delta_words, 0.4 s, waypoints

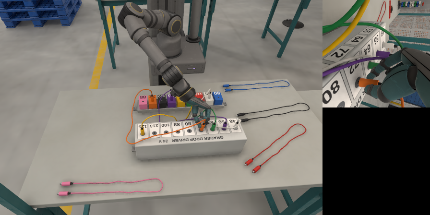R 148 622 506, 4 74 -67, 100 1 7, 0, tips 12 31 104, 19 49 106, 6 38 53. Base. Camera 748, -1 72 69, 100 1 0

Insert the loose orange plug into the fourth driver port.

R left 2 down 2 near 1 tipaway 0t504525488i499474486m500500499 B500500500
